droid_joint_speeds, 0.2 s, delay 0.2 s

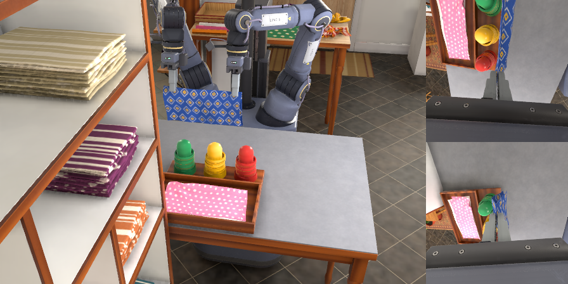R joints -27 8 -5 85 -23 84 112, 437 -181 280, 21 0 -98, -98 0 -21, 2. L joints -26 23 22 77 -31 89 -43, 436 27 280, 21 0 -98, -98 0 -21, 2. Torso joints 399. Base. Camera 1716 233 940, -82 -18 -55, -20 98 -2

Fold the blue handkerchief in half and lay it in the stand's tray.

[0.00, 0.40, 0.00, -0.43, -0.05, -0.07, -0.01, 0.95, 0.14, 0.20, -0.09, -0.36, -0.12, -0.05, -0.31, 0.95, 0.000, 0.000, 0.000, 0.00]
